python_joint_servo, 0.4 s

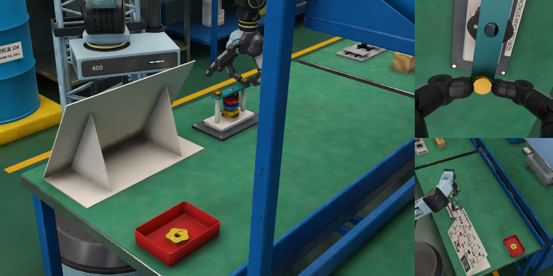R joints 13 45 77 123 -53 60 -120, 427 365 976, -2 -1 -100, -84 -55 2, 19, tips 0 -24 157, 30 118 163, 0 19 159, -30 116 164. Torso joints 484. Base. Camera 1905 -309 1640, -83 31 -47, 34 94 2
arm.servo_j([0.231, 0.793, 1.342, 2.138, -0.920, 1.040, -2.099])
arm.gripper.move(0.019)
arm.move_thumb(0.000, -0.024, 0.157)
arm.move_index(0.030, 0.118, 0.163)
arm.move_middle(0.000, 0.019, 0.159)
arm.move_ring(-0.030, 0.116, 0.164)
torso.move(0.484)
base.move(0.000, 0.000, 0.000)

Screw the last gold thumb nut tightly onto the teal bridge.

arm.servo_j([0.179, 0.644, 1.197, 2.142, -0.760, 0.890, -1.417])
arm.gripper.move(0.004)
arm.move_thumb(0.000, -0.015, 0.154)
arm.move_index(0.030, 0.105, 0.171)
arm.move_middle(0.000, 0.006, 0.154)
arm.move_ring(-0.030, 0.103, 0.173)
